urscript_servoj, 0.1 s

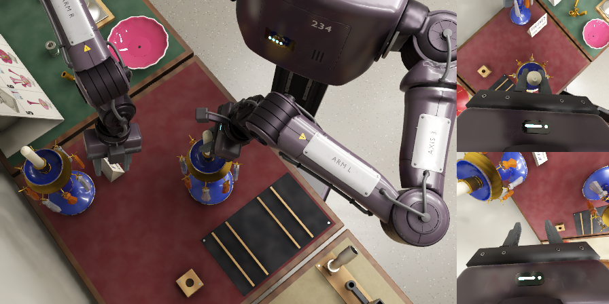R joints 112 64 -123 124 -65 -17 101, 461 -271 313, 34 -4 -94, -65 72 -26, 50. L joints 77 20 -85 124 -69 -24 -67, 323 -106 337, 14 -47 -87, -96 -29 0, 19. Torso joints 917. Base. Camera 656 92 1387, -30 -13 -95, -44 90 2
servoj([1.9578, 1.1228, -2.1459, 2.1573, -1.1295, -0.2995, 1.7710]) # right
rq_move(139) # right
servoj([1.3412, 0.3420, -1.4850, 2.1561, -1.2126, -0.4153, -1.1771]) # left
rq_move(211) # left
set_torso([0.917])
set_base([0.000, 0.000, 0.0000])

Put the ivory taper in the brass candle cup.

servoj([1.9577, 1.1209, -2.1454, 2.1585, -1.1306, -0.3000, 1.7738]) # right
servoj([1.3315, 0.3449, -1.4949, 2.1538, -1.2011, -0.4277, -1.1894]) # left
rq_move(255) # left
set_base([0.000, 0.000, -0.0001])
